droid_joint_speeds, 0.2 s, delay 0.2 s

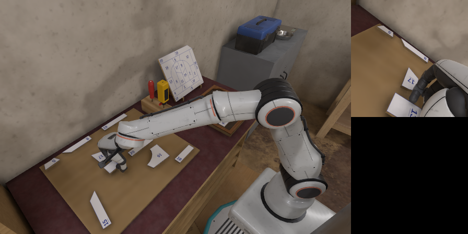R joints -42 26 91 -45 42 47, 614 424 23, -1 1 -100, 99 12 -1, 19, tips 24 37 155, 25 93 157, 9 62 90, -14 59 81, -31 59 73. Torso joints 408. Base. Camera 80 575 744, 54 -50 -67, -68 -74 1

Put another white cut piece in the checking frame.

[0.40, -0.44, 0.44, 1.02, -0.38, -1.47, 0.97, 0.000, 0.000, 0.000, 0.000, 0.000, 0.000, 0.000, 0.000, 0.000, 0.000, 0.000, 0.000, 0.000, 0.000, 0.000, 0.000, 0.000, 0.000, 0.00]
